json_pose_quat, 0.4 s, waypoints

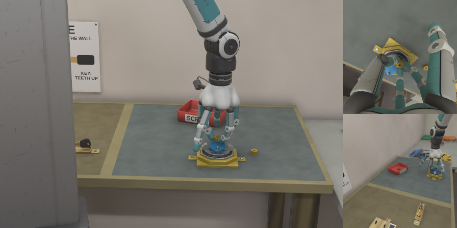R 239 -519 57, 0 1 -100, -55 -84 0, 14, tips 0 -15 147, 92 -30 144, 9 12 147, -8 13 146, -90 -29 145. Camera -1098 -96 647, 91 -20 -35, -21 -98 1
{"arm": {"position": [0.239, -0.519, 0.057], "rotation": [0.003, -0.958, 0.285, 0.001], "gripper": 0.014, "thumb": [0.000, -0.015, 0.147], "index": [0.092, -0.030, 0.144], "middle": [0.009, 0.012, 0.147], "ring": [-0.008, 0.013, 0.146], "little": [-0.090, -0.029, 0.145]}}

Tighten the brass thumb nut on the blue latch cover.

{"arm": {"position": [0.240, -0.519, 0.056], "rotation": [0.000, -0.756, 0.655, 0.000], "gripper": 0.000, "thumb": [0.000, -0.005, 0.142], "index": [0.090, -0.029, 0.145], "middle": [0.003, 0.005, 0.143], "ring": [-0.005, 0.005, 0.143], "little": [-0.090, -0.030, 0.145]}}
